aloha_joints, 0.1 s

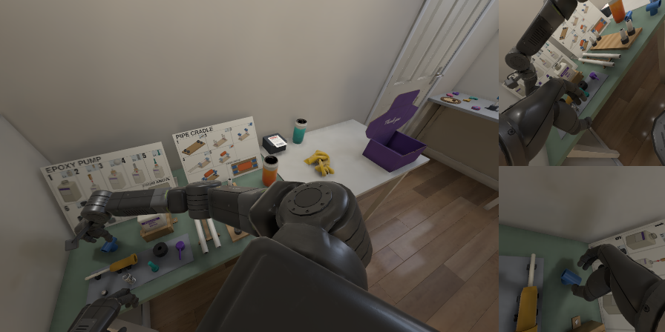R joints 56 10 -59 52 43 -50 12, 634 -49 90, 0 0 -100, 90 43 0, 39, tips 15 20 124, 24 74 125, 7 74 125, -10 40 66, -21 39 60. L joints 8 22 -31 126 38 -73 -15, 329 26 138, 9 -15 -98, -49 85 -17, 35, tips 15 -22 124, 24 -72 126, 6 -72 125, -10 -40 66, -21 -39 59. Torso joints 387. Base. Head -59 42. Camera 35 -71 706, 38 -64 -67, -86 -51 0
[0.136, 0.382, -0.548, 2.193, 0.669, -1.271, -0.262, 0.36, 0.015, -0.022, 0.124, 0.024, -0.072, 0.126, 0.006, -0.072, 0.125, -0.010, -0.040, 0.066, -0.021, -0.039, 0.059, 0.985, 0.177, -1.033, 0.914, 0.748, -0.871, 0.205, 0.41, 0.015, 0.020, 0.124, 0.024, 0.074, 0.125, 0.007, 0.074, 0.125, -0.010, 0.040, 0.066, -0.021, 0.039, 0.060, 0.387, 0.000, 0.000, 0.000, -1.035, 0.739]

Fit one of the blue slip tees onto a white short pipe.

[0.136, 0.382, -0.548, 2.193, 0.669, -1.271, -0.262, 0.36, 0.015, -0.021, 0.124, 0.024, -0.072, 0.126, 0.006, -0.072, 0.125, -0.010, -0.040, 0.065, -0.021, -0.039, 0.059, 0.985, 0.171, -1.033, 0.899, 0.750, -0.862, 0.198, 0.41, 0.015, 0.020, 0.124, 0.024, 0.075, 0.125, 0.007, 0.073, 0.125, -0.010, 0.040, 0.066, -0.021, 0.038, 0.060, 0.387, 0.000, 0.000, 0.000, -1.034, 0.739]
